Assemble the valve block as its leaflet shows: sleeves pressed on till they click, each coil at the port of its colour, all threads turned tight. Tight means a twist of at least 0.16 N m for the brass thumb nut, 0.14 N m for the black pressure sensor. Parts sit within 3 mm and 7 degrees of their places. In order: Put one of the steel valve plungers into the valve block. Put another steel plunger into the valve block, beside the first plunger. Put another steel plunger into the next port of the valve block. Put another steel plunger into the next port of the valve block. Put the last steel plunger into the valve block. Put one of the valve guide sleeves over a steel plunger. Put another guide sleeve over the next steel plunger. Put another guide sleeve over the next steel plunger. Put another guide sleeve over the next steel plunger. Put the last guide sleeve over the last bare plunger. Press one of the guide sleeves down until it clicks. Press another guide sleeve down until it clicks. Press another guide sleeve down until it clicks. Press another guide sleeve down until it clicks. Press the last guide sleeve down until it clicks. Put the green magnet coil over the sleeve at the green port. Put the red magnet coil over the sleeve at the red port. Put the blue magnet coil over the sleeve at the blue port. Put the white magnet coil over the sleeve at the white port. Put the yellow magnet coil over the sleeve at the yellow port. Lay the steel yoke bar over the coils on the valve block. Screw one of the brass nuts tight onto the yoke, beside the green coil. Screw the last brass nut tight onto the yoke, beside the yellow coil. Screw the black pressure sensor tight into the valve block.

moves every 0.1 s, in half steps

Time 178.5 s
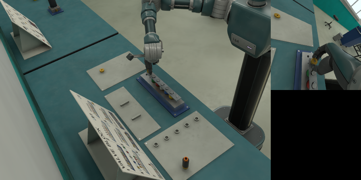C546 R496712485500600501491499600018t514529624i524563624m506562625r490543556l478542551e504645536

R502502500498532500500e500482488
R502502500498578500500e500478484
R502500498500608500500
R502500498500616500500
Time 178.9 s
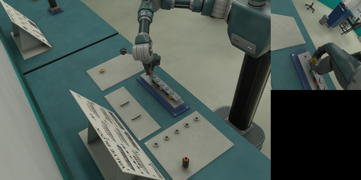C546 R496712485500600500545500589018t515530624i524564625m506562625r490543556l478542551e504642535

R502500500500616500500e502516524
R502500500500616498500
R502500500500618498500
R502500500500618500500e517508568
